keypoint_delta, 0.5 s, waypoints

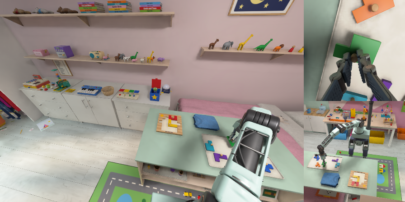R 645 736 452, 0 100 0, 40 0 -92, 14. Base. Camera 812, 0 61 79, 100 0 0

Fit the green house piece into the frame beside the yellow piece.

R415463525493500491504500508 B500500500
